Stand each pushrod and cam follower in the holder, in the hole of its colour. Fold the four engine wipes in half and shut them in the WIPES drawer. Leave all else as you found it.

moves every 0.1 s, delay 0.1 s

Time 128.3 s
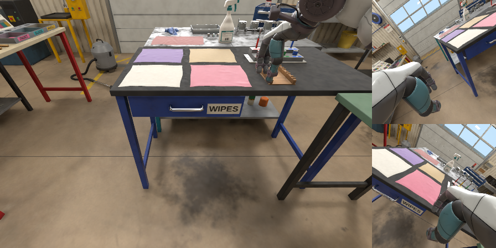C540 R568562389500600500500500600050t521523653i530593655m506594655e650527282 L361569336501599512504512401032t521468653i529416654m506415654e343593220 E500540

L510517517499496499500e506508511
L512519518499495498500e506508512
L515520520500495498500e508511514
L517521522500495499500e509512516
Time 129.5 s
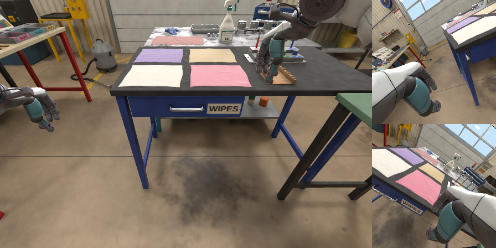C540 R568562389500600500500500600050t521523653i530593655m506594655e650527282 L389597367501599511529510405032t521468653i529416654m506415654e355602246 E500540

L543516527505496502500e514503526
L546515526506497502500e514502527
L547513525507497503500e514500527
L549511523508498503500e515498527
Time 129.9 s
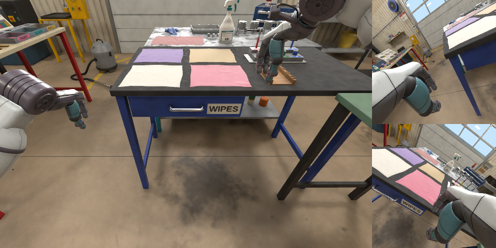C540 R568562389500600500500500600050t521523653i530593655m506594655e650527282 L408604379497598518534518408032t521468653i529416654m506415654e362603259 E500540

L550508522509499503500e515497528
L551506520509500503500e515495528
L551505518510501503500e515494527
L551503515511501503500e515492526
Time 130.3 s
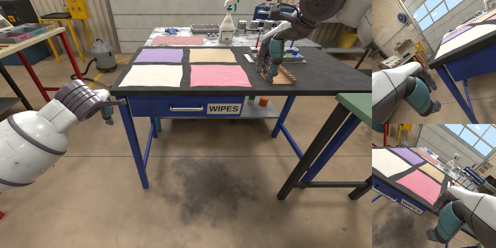C540 R568562389500600500500500600050t521523653i530593655m506594655e650527282 L427607388492596528534529411032t521468653i529416654m506415654e367602269 E500540

L551502512511502503500e515491526
L550499511511503503500e515489526
L548499509511504503500e514488524
L547499506512505503500e513487523
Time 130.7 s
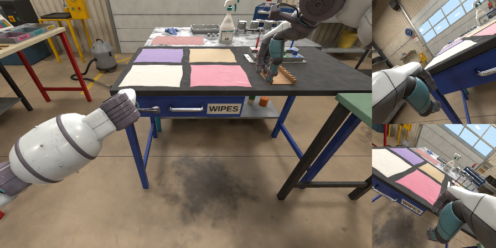C540 R568562389500600500500500600050t521523653i530593655m506594655e650527282 L449608395487589543530545416032t521468653i529416654m506415654e374598281 E500540

L545498504512505503500e513487522
L542498502511505502500e513486521
L539498500510506502500e511485519
L537499498510507502500e511486517
